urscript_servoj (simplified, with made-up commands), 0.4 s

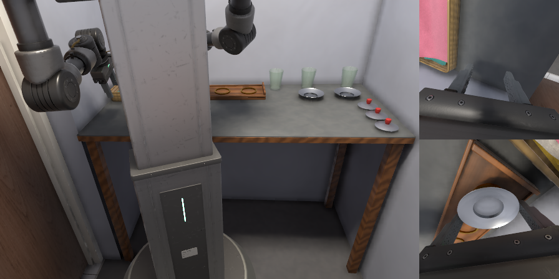R joints 22 9 -37 72 -10 -88 108, 526 -209 56, 14 -31 -94, 91 41 0, 107. L joints -10 1 -17 116 6 -86 80, 397 149 132, 32 -13 -94, -88 34 -34, 61. Torso joints 945. Base. Camera -698 55 511, 83 -21 -52, -28 -96 -5
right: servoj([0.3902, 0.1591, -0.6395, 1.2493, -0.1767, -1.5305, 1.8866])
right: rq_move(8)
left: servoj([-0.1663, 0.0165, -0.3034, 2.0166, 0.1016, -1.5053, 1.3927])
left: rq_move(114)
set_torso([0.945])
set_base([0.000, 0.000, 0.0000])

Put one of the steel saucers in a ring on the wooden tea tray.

right: servoj([0.4004, 0.1608, -0.6472, 1.2131, -0.2352, -1.4980, 1.9485])
right: rq_move(30)
left: servoj([-0.1660, 0.0159, -0.3026, 2.0159, 0.1015, -1.5052, 1.3919])
